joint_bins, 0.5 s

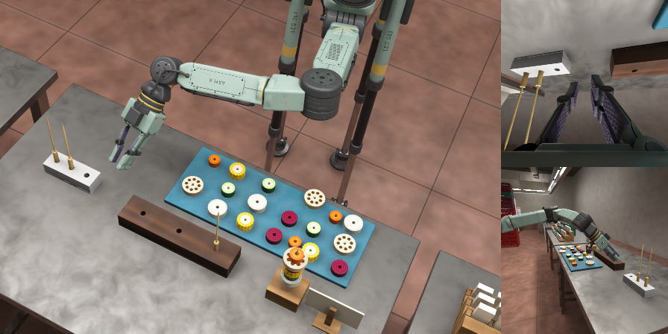R joints -1 102 94 98 123 71 101, 731 -466 108, 63 -32 -71, 46 89 0, 22. Torso joints 619. Base. Camera 1695 -49 1457, -60 -6 -80, -20 98 8

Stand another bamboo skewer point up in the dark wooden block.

173 122 130 84 126 122 143 47 127 128 128 128
